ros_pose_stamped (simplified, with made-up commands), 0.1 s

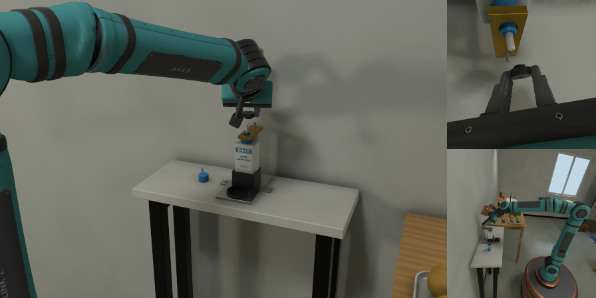R 699 -208 180, 75 13 -65, -17 99 0, 28. Camera -397 -452 506, 90 25 -35, 27 -96 -1
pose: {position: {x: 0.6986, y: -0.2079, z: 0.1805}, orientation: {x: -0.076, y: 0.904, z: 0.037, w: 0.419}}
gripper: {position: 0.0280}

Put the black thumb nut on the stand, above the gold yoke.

pose: {position: {x: 0.7042, y: -0.2231, z: 0.1764}, orientation: {x: -0.063, y: 0.905, z: 0.032, w: 0.419}}
gripper: {position: 0.0220}
